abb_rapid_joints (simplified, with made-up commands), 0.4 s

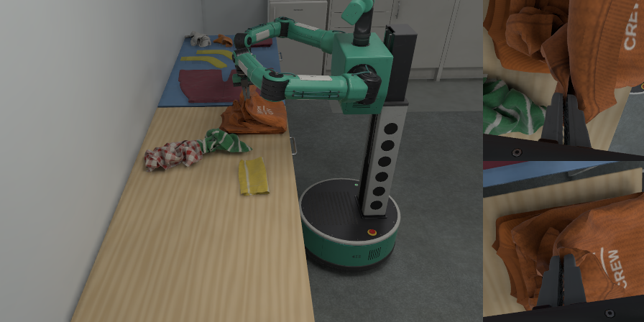R joints 95 44 -88 101 99 -97 -32, 571 -216 982, -10 1 -99, -99 0 10, 3. L joints 99 18 -94 90 -76 90 -18, 572 4 981, -10 0 -100, -100 0 10, 3. Torso joints 576. Base. Camera 535 1885 1896, 3 -82 -57, -100 -2 -3
T_ROB_R: MoveAbsJ [94.6,44.3,-87.8,101.1,99.2,-97.2,-32.3], v10, fine, tool0;
T_ROB_R: g_MoveTo 3.0;
T_ROB_L: MoveAbsJ [99.0,17.5,-93.9,89.7,-76.4,90.3,-18.3], v10, fine, tool0;
T_ROB_L: g_MoveTo 3.3;
Set_torso [575.6];
Set_base [0.0,0.0,0.0];

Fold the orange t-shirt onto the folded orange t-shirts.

T_ROB_R: MoveAbsJ [94.5,44.0,-87.9,100.3,99.5,-97.5,-32.7], v10, fine, tool0;
T_ROB_R: g_MoveTo 0.0;
T_ROB_L: MoveAbsJ [98.8,17.4,-93.9,89.0,-76.1,90.5,-18.9], v10, fine, tool0;
T_ROB_L: g_MoveTo 0.0;
Set_base [-0.1,0.0,0.0];
